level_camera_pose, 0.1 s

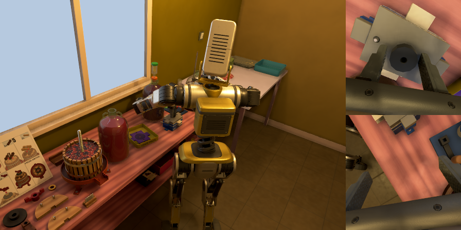R 215 819 1605, -37 90 -24, -55 0 83, 103. L 64 900 1507, 7 100 -3, -37 0 -93, 49. Base. Camera 999, 3 52 86, 100 -7 0
R554705651463590476445500583103 L516725627507600497463500407049 B500500500

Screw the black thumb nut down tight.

L516725627507600500502500400049
